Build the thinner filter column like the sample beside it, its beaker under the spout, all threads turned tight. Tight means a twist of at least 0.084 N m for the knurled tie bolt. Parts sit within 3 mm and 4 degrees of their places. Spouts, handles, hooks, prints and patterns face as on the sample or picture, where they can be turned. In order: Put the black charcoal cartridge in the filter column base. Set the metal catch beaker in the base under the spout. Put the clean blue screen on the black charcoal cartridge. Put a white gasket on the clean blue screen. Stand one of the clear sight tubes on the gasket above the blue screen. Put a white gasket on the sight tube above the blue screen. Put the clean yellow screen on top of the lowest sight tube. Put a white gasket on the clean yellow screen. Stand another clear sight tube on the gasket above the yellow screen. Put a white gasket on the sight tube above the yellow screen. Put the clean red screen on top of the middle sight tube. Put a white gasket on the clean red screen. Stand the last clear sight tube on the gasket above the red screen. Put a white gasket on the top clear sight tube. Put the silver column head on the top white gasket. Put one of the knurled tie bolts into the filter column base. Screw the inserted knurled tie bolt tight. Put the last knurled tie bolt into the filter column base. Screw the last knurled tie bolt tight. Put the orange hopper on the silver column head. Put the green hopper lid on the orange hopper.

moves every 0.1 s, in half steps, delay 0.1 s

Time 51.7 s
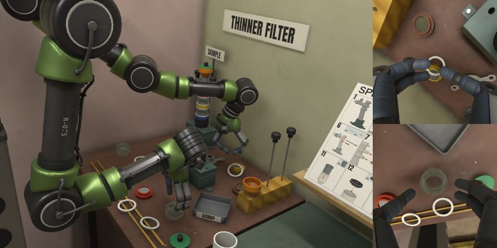C525 R499659456500600500540500408064t500459640i512540641m488540641e433616396 L548649512520597484408524530014t500516630i512485630m488485631e468576507

L499504506485452502500
L499502506486452501500
L499502506487452502500
L499500506487452502500
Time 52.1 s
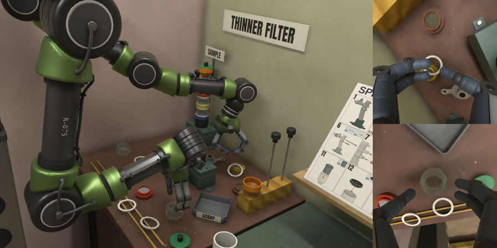C525 R499659456500600500540500408064t500459640i512540641m488540641e433616396 L548649513523596482403524501014t500516630i512485630m488485631e468575510

L499498506487452502500
L496500507486452501500
L494500506486452501500
L492498505487452502500
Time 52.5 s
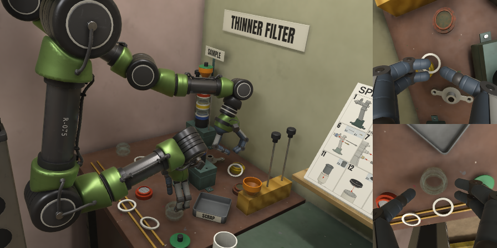C525 R499659456500600500540500408064t500459640i512540641m488540641e433616396 L549650514527595482406522473014t500516630i512485630m488485631e466577513

L491498504486452503500
L486498503487454506500
L483498501487454506500
L478498501487456506500
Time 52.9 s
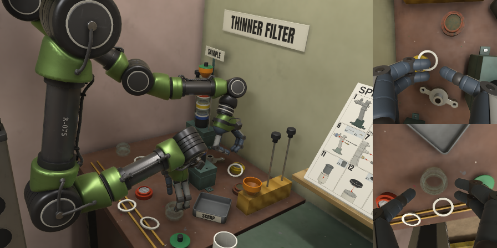C525 R498659456500600500540500408064t500459640i512540641m488540641e433616396 L548650515530594483417517446014t500516630i512485630m488485631e462583515

L477500500489458507500
L475502499490458508500
L479502499491458507500
L483502501492458505500
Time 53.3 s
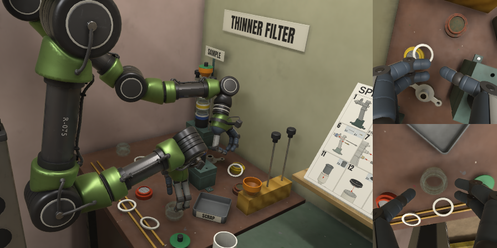C525 R498659457500600500540500408064t500459640i512540641m488540641e433616396 L544650515530594485433509426014t500516630i512485630m488485631e456589515

L487504502495458501500
L493504503496456500500
L498506503497454498500
L502506504498452496500
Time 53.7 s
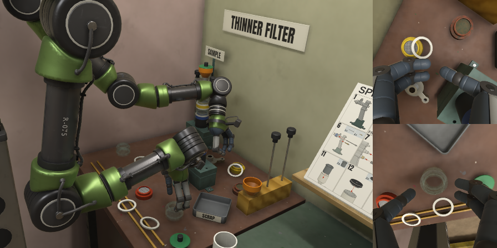C525 R498659457500600500540500408064t500459640i512540641m488540641e433616396 L542651515531594489453505412014t500516630i512485630m488485631e450595515

L502508504499452495500
L504506505500452493500
L504506505500452493500
L504506505500452493500
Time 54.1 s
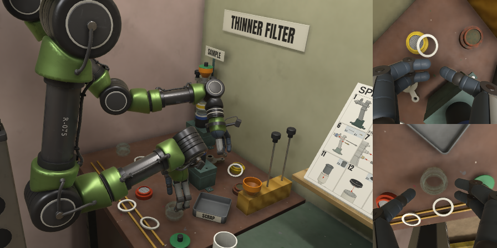C525 R498659457500600500540500408064t500459640i512540641m488540641e433616396 L543652516535594497480505402014t500516630i512485630m488485631e444600513

L504508505501452494500
L505510503500452496500
L505510503500452496500
L507508504501452494500
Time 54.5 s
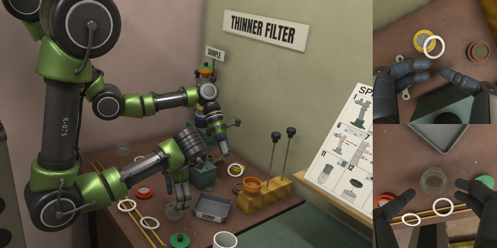C525 R498659457500600500540500408064t500459640i512540641m488540641e433616396 L544654518537593508508505400014t500516630i512485630m488485631e438604511

L504510505503452495500
L504510505503452495500
L504512505503452495500
L504514505503450495500
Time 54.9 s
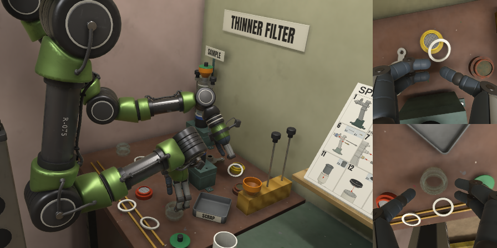C525 R498659457500600500540500408064t500459640i512540641m488540641e433616396 L546655519535592519535506407014t500516630i512485630m488485631e435606508

L507514504504450493500
L507516504505452496500
L504520505505454496500
L504520505505456496500
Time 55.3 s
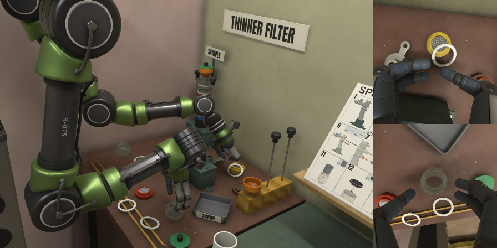C525 R498659457500600500540500408064t500459640i512540641m488540641e433616396 L547658520531590531561506421014t500516630i512485630m488485631e433607505

L502522504505464496500
L502520501502474497500
L502514501501484498500
hold
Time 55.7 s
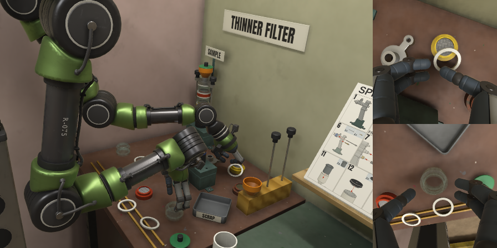C525 R499659456500600500540500408064t500459640i512540641m488540641e433616396 L548662521524589539577507436014t500516630i512485630m488485631e434607503

hold
hold
hold
L496510502500494500500
L497520505503488499500
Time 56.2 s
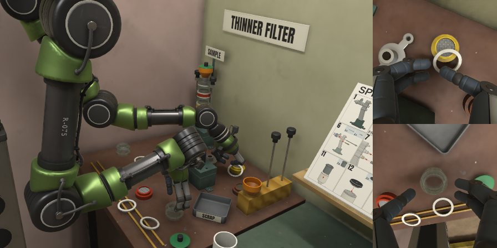C525 R499659456500600500540500408064t500459640i512540641m488540641e433616396 L548663521523589540579506439014t500516630i512485630m488485631e435607503

L499530509502486501500
L502532513502488501500
L502528513502492501500
L501522510
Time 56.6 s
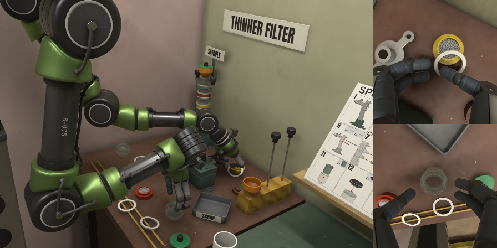C525 R498659456500600500540500408064t500459640i512540641m488540641e433616396 L548667522520589542583507445014t500516630i512485630m488485631e437606502

hold
hold
L499500502
hold
